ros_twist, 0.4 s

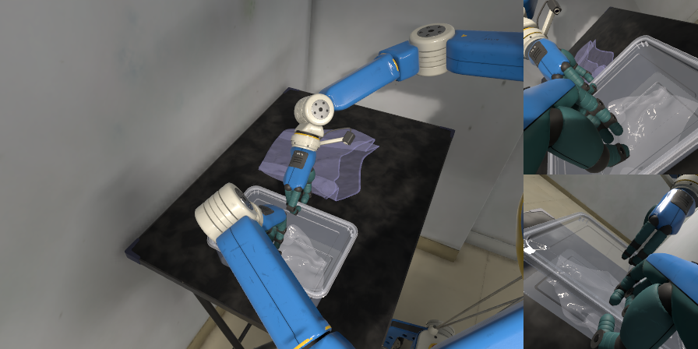R 540 47 81, -12 13 -98, 6 99 13, 4, tips 18 32 105, 18 63 107, 5 38 69. L 544 190 102, 0 1 -100, 5 100 1, 12, tips 15 -34 124, 21 -60 125, 4 -61 125. Base. Camera 329 604 727, 36 -65 -67, -89 -46 -2

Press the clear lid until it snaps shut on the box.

right_twist: {linear: {x: -0.001, y: -0.002, z: 0.049}, angular: {x: 0.00, y: 0.00, z: 0.00}}
right_gripper: {position: 0.032}
right_thumb: {thumb_x: -0.005, thumb_y: -0.039, thumb_z: 0.010}
right_index: {index_x: -0.004, index_y: 0.038, index_z: 0.010}
right_middle: {middle_x: 0.001, middle_y: 0.011, middle_z: 0.014}
left_twist: {linear: {x: 0.000, y: -0.001, z: 0.024}, angular: {x: 0.00, y: 0.00, z: 0.00}}
left_gripper: {position: 0.013}
left_thumb: {thumb_x: 0.000, thumb_y: 0.000, thumb_z: 0.000}
left_index: {index_x: 0.000, index_y: 0.000, index_z: 0.000}
left_middle: {middle_x: 0.000, middle_y: 0.000, middle_z: 0.000}
cmd_vel: {linear: {x: 0.000, y: 0.000}, angular: {z: 0.000}}
